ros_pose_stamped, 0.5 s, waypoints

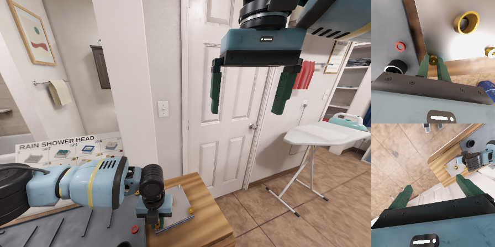R 419 -106 487, 0 0 -100, 0 100 0, 110. L 458 113 46, 0 0 -100, 5 -100 0, 20. Base. Camera 180 3 545, 93 3 -36, 3 -100 0
right_pose: {position: {x: 0.4185, y: -0.1063, z: 0.4870}, orientation: {x: 0.000, y: 1.000, z: 0.001, w: 0.001}}
right_gripper: {position: 0.1100}
left_pose: {position: {x: 0.4583, y: 0.1128, z: 0.0456}, orientation: {x: -1.000, y: -0.025, z: -0.001, w: 0.000}}
left_gripper: {position: 0.0203}
base: {forward: 0.0000, left: 0.0000, turn_left: 0.000}

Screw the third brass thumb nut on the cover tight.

right_pose: {position: {x: 0.4185, y: -0.1064, z: 0.4869}, orientation: {x: 0.000, y: 1.000, z: 0.001, w: 0.001}}
left_pose: {position: {x: 0.4584, y: 0.1125, z: 0.0457}, orientation: {x: -0.999, y: 0.033, z: 0.000, w: 0.000}}
left_gripper: {position: 0.0000}
